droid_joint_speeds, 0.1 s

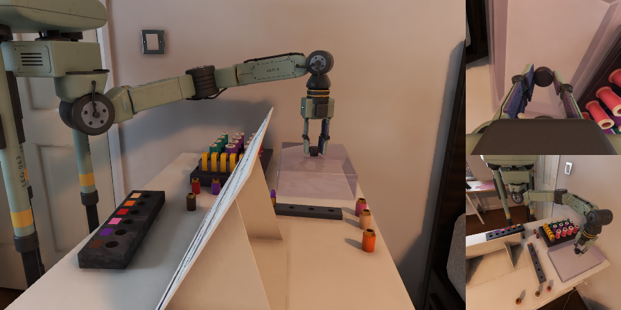R joints -53 99 84 65 -96 -99 62, 821 218 100, -1 0 -100, -96 -27 1, 34. Torso joints 590. Base. Camera 765 -825 377, -17 94 -28, 98 18 -1

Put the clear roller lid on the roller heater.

[0.06, 0.22, -0.20, -0.19, -0.08, -0.30, 0.08, 0.80, 0.001, 0.000, 0.000, 0.00]
